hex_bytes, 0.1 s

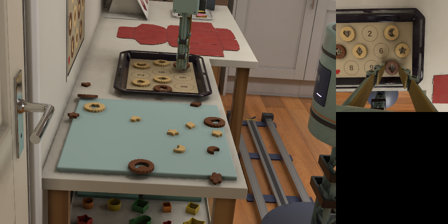R 90 558 1798, 0 100 0, 13 0 99, 55. Camera 1399, 3 39 92, 100 -7 0

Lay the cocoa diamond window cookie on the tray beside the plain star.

8037FF81E800800800B31
